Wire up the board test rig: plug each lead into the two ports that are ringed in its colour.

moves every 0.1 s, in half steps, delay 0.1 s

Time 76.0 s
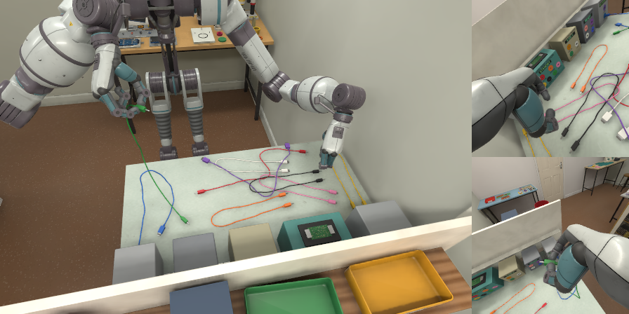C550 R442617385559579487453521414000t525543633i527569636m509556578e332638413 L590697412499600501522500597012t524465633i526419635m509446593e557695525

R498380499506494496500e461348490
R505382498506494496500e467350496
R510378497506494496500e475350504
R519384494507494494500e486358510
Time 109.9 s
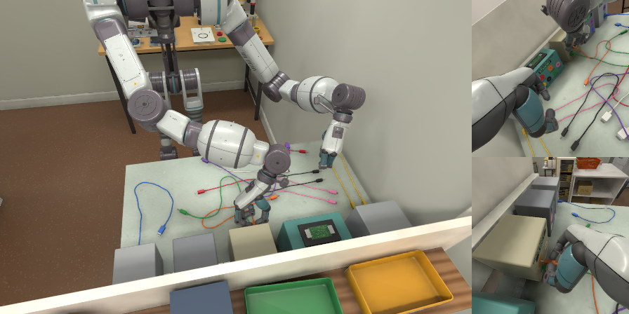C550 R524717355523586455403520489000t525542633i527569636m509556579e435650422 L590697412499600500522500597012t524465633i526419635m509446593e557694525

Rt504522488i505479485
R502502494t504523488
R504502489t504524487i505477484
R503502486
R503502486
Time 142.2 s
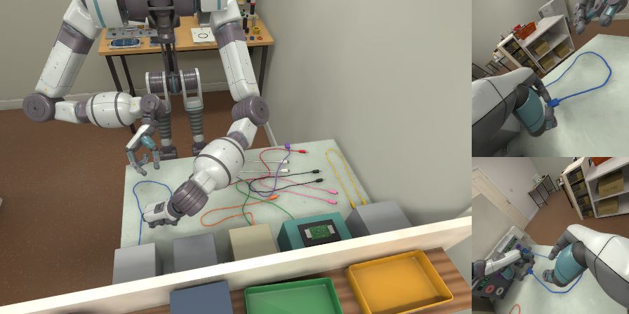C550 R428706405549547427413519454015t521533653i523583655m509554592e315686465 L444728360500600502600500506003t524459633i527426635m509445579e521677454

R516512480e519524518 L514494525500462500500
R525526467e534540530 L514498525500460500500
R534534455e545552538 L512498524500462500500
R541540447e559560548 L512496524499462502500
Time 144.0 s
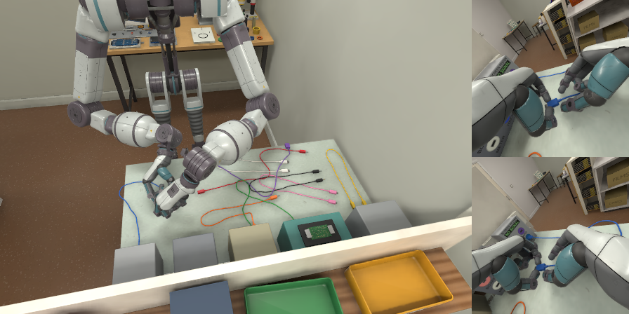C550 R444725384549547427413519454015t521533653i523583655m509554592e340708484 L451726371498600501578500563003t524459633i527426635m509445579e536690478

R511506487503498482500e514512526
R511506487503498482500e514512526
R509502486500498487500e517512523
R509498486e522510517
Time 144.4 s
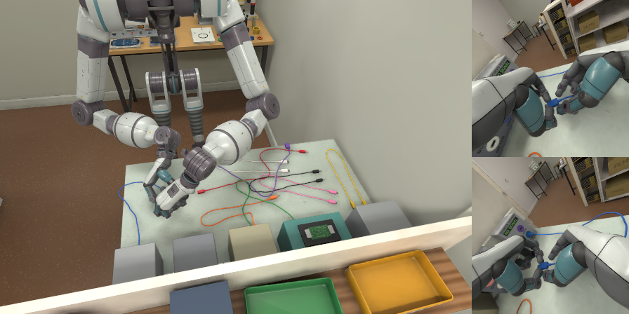C550 R446726381555543428416529454015t521533653i523583655m509554592e343711489 L451726371498600501578500563003t524459633i527426635m509445579e536690478

hold
hold
R501502498
Rt501503500i500497500
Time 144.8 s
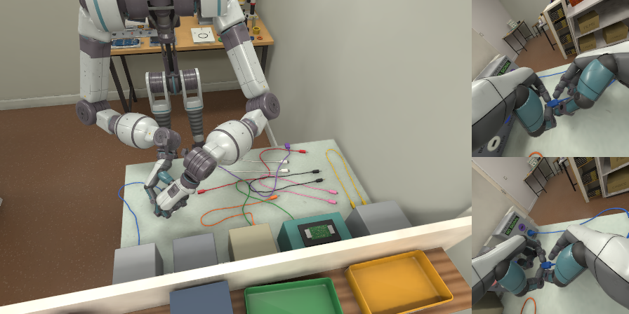C550 R447725380556541428417531453015t520533653i523583655m509554592e345712491 L451726371498600501578500563002t523459633i527426635m509445579e536689478

Rt501504500i500495500
hold
Rt501504500i500495500
Ri501495500
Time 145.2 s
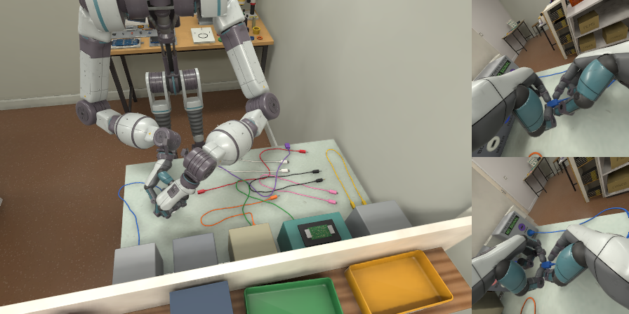C550 R447725380556541428417531453011t520535653i523579655m509554592e345712491 L451726371498600501578500563002t523458633i527426635m509445579e536689478

Rt502504500i501495500
Rt502504500i501495500
Rt502504500i500501500
Rt502504500i500501499
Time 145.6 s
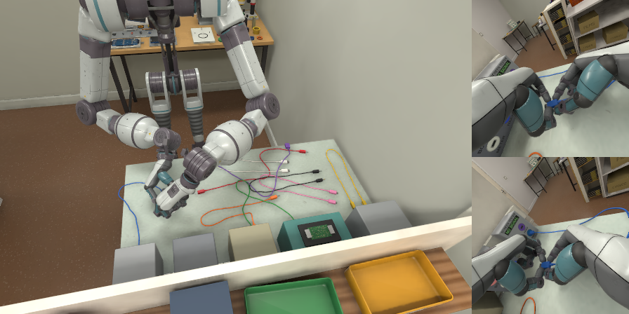C550 R447726380556541428417531453006t520538653i524575655m509554592e345712491 L451726371499600501578500563002t523459633i527426635m509445579e536689478

Rt502505500
Rt502500500i500499500 Lt503495499m500499500
Rt502505499i500494499m500500499
Rt503510497i502488497m500500496
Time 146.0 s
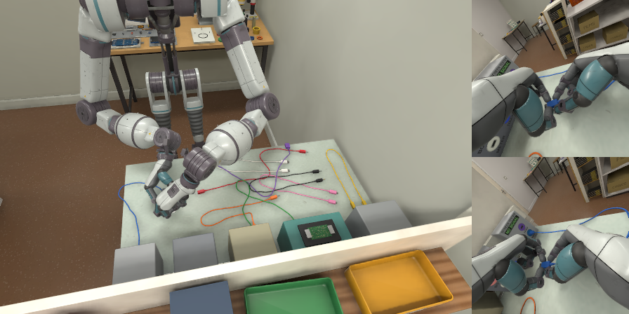C550 R447726380556541428417531453004t519540653i524576655m509554592e345712491 L451726371499600501578500563003t523459633i527426635m509444578e536689478

Rt503514496i502485495
Rm500500496
Rm500500496
Rm500500496
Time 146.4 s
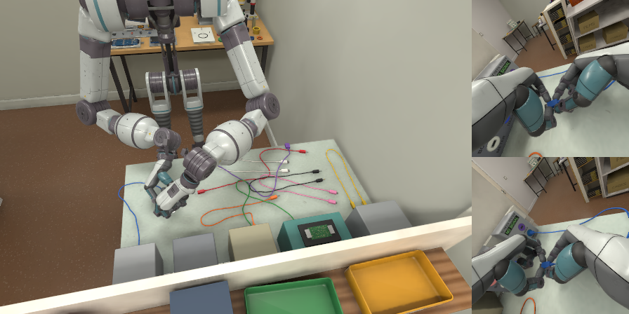C550 R447726380556542428417531453002t519542653i524574654m509554588e345712491 L451726371499600501578500563003t523459633i527426635m509444579e536689478

Rm500500496
Rm500500496
Rt504515495i503484495m500500496 Lt503496499i501505498
Rt504519494i503481493m500500496 Lt501499499i500502499
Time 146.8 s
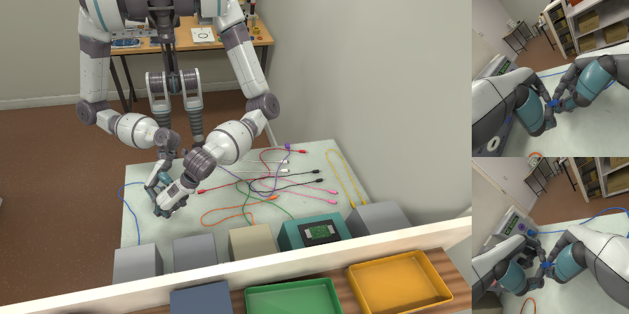C550 R447726380556542428417531453002t519542653i524574654m509554583e345712491 L451726371499600501578500563003t523459633i527426635m509444579e536689478

Ri503480493m500501497 Lt500501500i500499500
hold
Rt505519494m500501499 Lt500501500i500499500
Li500499500
Lt501504500i500497499
Lt501507501i499494500m500501504
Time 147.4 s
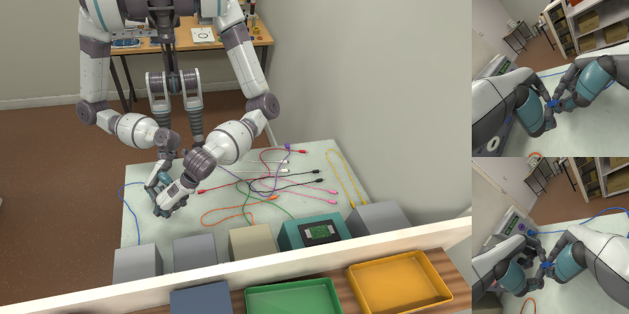C550 R447726380556542428417531454002t519542652i524573655m509555579e345712491 L451726371498600501578500563005t523460632i527425635m509444579e536689478

Lt502507501m500502508
Lt502507501m500502509
L500498500t503505501m500501509
L507486494m500500506
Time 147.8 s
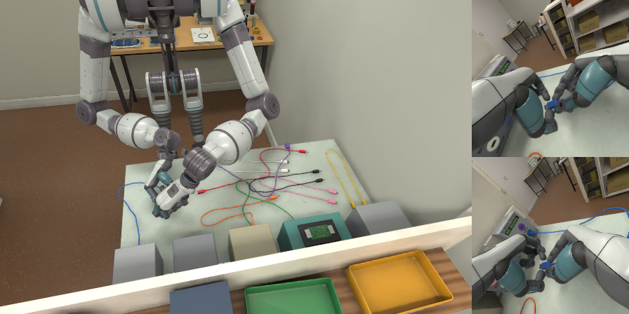C550 R447726380556542428417531453002t518542652i524573655m509555579e345712491 L451726371498600501578500563013t523466633i526419635m509446586e536689478

L515470489t502500501m500499504
L532458489500498500500t500498501m500499502
L548456497500494500500t499496500
L570458511501486498500
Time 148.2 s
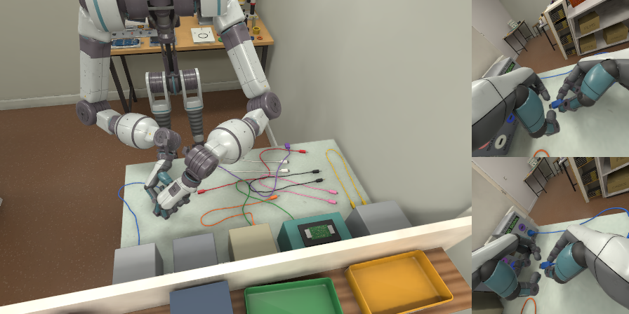C550 R447725379556541428417531454002t520542653i524573655m509555579e345712491 L454721370498600501578500563016t525468634i526419635m509445592e538687476

L585462525501478498500
R503492497e511506506 L594466535500474500500m500500501
R508486490500502500500e530512511 L593470541500474500500
R522484474501510503500e573522510 L595474544500474500500
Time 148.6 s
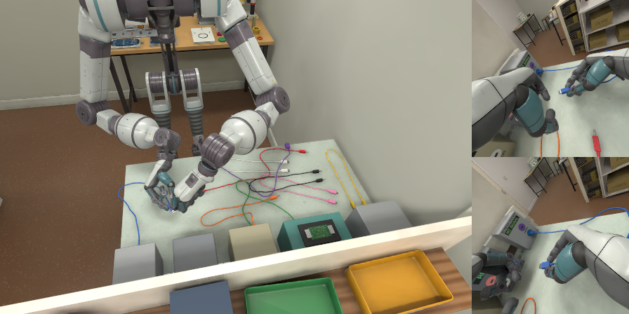C550 R447725379556541428417531453002t520542653i524573655m509555579e346712491 L470713374499600501569500573013t524465634i526419635m509445592e549685484

R537488458500520506500e607522489 L596472540500472500500
R551492442501530509500e628512450 L598474541503472499500
R558496430500538511500e639500426 L598474541503474499500
R561496422500542513500e653488423 L596474540501474498500
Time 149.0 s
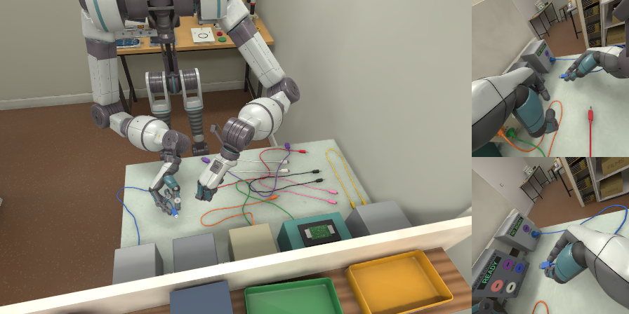C550 R453723372546544423411529463002t520542653i524573655m509555579e363716489 L489708382498600501554500584012t524465633i526419635m509445593e561683498

R558504424501540513500e653478429 L593476541500474500500
R547510430502534511500e630472438 L591474543500474500500
R535516441504528508500e603470447 L590474540500474500500
R519518454502518505500 L580476536501478498500
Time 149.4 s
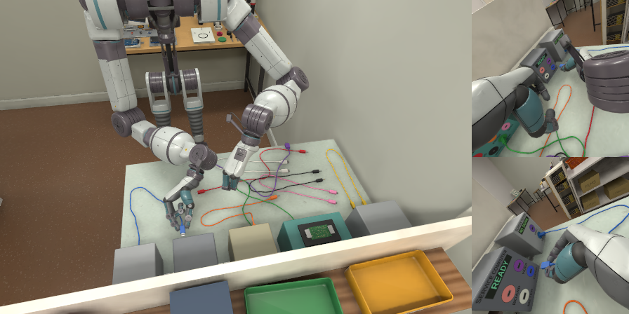C550 R463723356521547414403521488002t520542653i524573655m509555579e391712474 L508702391498600500537501593012t524465633i526419635m509445593e571678512

R509514465 L568478530503480499500
R501512479 L553484524503486499500
L541488517500492500500
L524492511
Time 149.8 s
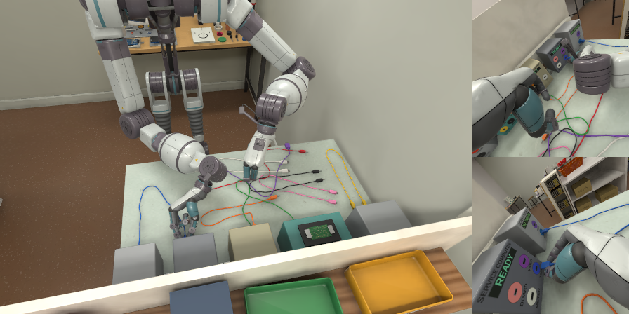C550 R465727348513548413402519496002t520542653i524573655m509555579e401708468 L523698397498600501524500597012t524465633i526419635m509445593e578672522

L511498504
hold
hold
Rt503519494
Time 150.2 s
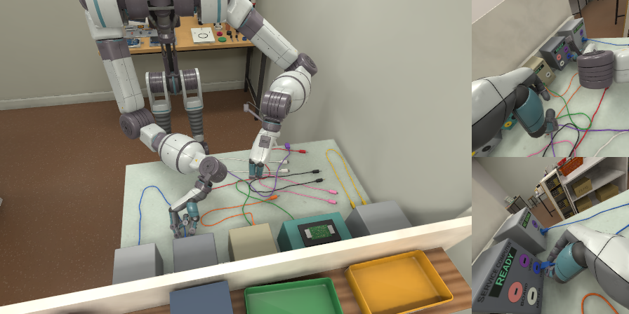C550 R466727348513548413402519496002t520542653i524573655m509555579e401708468 L526697399498600500523501597012t524465633i526419635m509445593e580671525

hold
hold
R498500493499492497500
R498500489500486494500
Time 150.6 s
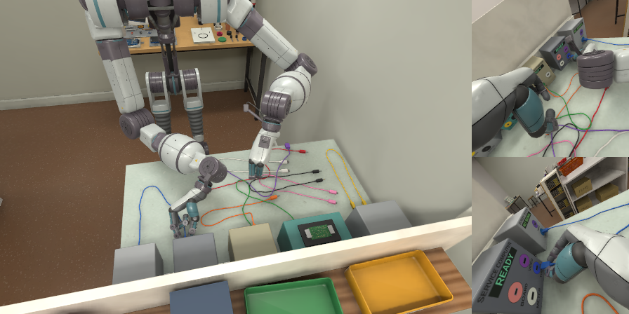C550 R466727348513548413402519496002t519542653i524573655m509555579e401708468 L526697399498600500523500597012t524465633i526419635m509445593e580671525

R497502486500488496500
R500500489
R501500492
R502498494 L502500501
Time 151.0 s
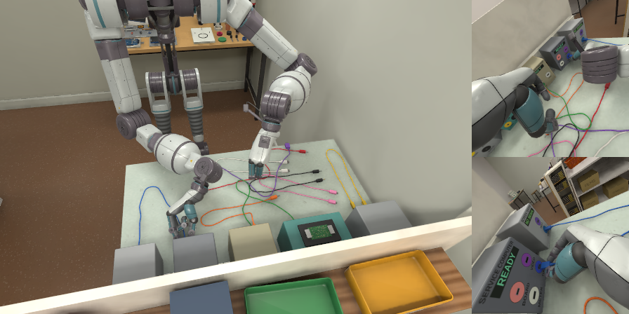C550 R466727346520547414403521489002t519542653i524573655m509555579e397709468 L526697398498600500523500597012t524465633i526419635m509445593e580671525

R502500494
R502500494
hold
R501500496
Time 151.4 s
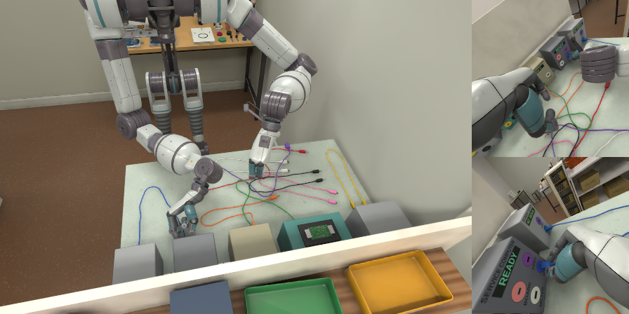C550 R466727345520547414403521489002t519542652i524573655m509555579e397709468 L526697399498600500523500597012t524465633i526419635m509445593e580671525

hold
hold
R501502498490500492500t504520493i504478491
R501504498480500486500t504521493
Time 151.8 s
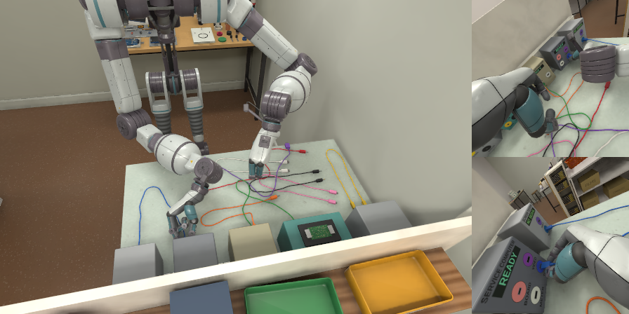C550 R466727345520547414403521489002t519542652i524573655m509555579e397709468 L526697399498600500523500597012t524465633i526419635m509445593e580671525

R501506498475500482500t505522493
R503504497476500485500i504478492e495510519
R505500493481500487500e521510536
R506500489487502489500e543510546
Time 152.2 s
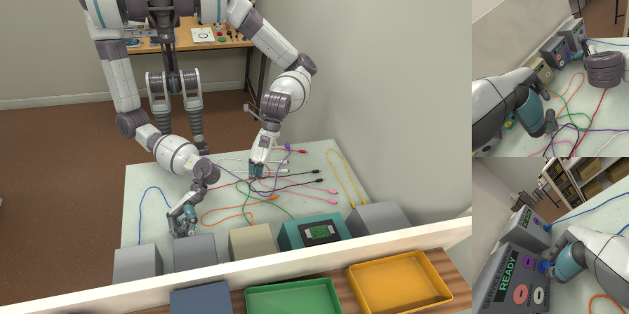C550 R466727345524532408405529486001t519543652i524574654m509555579e395711471 L526697399498600500523500597012t524465633i526419635m509445593e580671525

R507496486493502489500e541504532
R506500483496500492500e527500514
R505498481498498493500e516498502
R504500482500500494500
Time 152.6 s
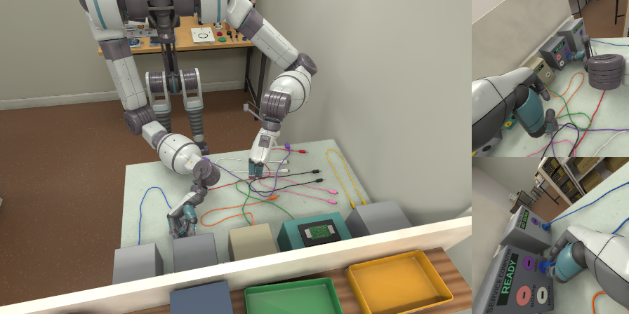C550 R466726344525526407407535485000t517544652i525574655m509555579e401712479 L526697399498600500523501597012t524465633i526419635m509445593e580671525

R507500488
R507498488499500502500
R507498488499498504500
hold
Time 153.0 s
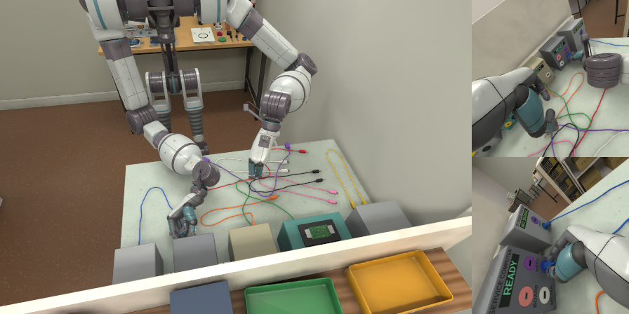C550 R467727343525526407408536486000t516544652i525574655m509555579e403712479 L526697399498600500523500597012t524465633i526419635m509445593e580671525

hold
R504500491
R502500494
R501500496
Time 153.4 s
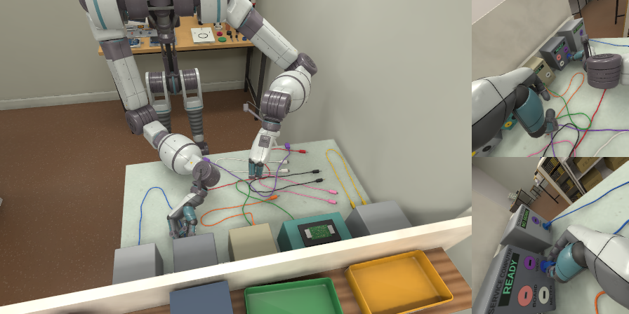C550 R467727343525526407408535485000t516544652i525574655m509555579e403712479 L526697399498600500523500597012t524465633i526419635m509445593e580671525

R501500498e493500495
Re494500493
R503498499i503476491
Rt506514496i502483494m500500503
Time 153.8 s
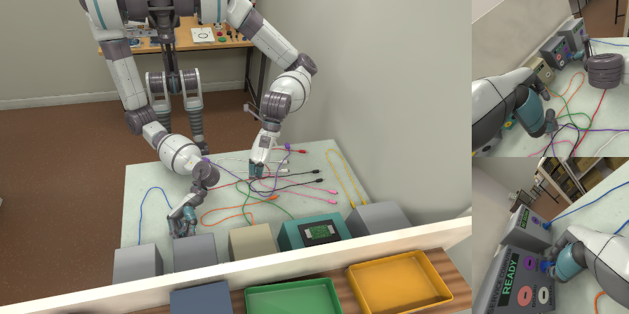C550 R466727343525526407408535485000t517544652i525574655m509555579e402712479 L526697399498600500523500597012t524465633i526419635m509445593e580671525

Rt505502499i500496498m500499508
R503500499t505493501i499505500m500500508
Rt505492501i499506500m500500506
Rt505492501i499506500m499500504
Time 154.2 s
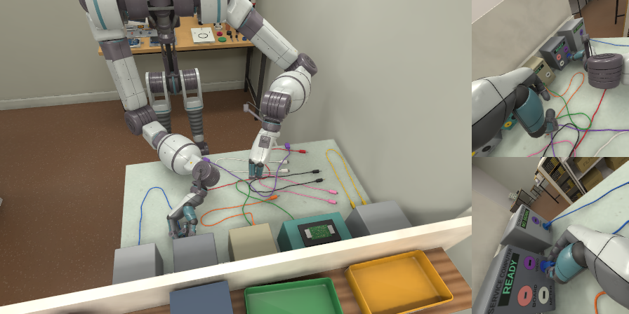C550 R467727343525525407408535485005t520540653i524577655m509555586e402712479 L526697399498600500523500597012t524465633i526419635m509445593e580671525

Rt501496501m499500505
Rt500499500i500501500m499500506
Rm500501507
Ri500499500m500500506
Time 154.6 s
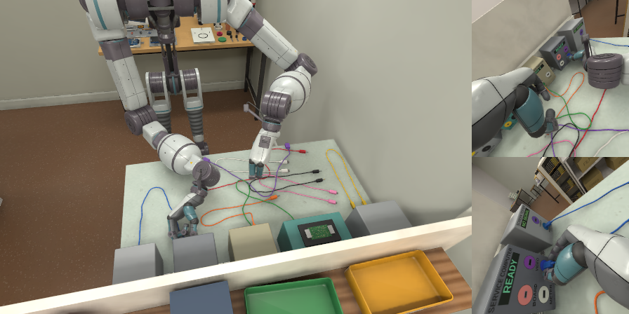C550 R467727343525526407408535485013t522535653i523582655m508555592e402712479 L526697399498600500523500597012t524465633i526419635m509445593e580671525

hold
hold
R498484512e482500496
R492470527m500499501e465504496
R488456538500498500500m500499500e458508504
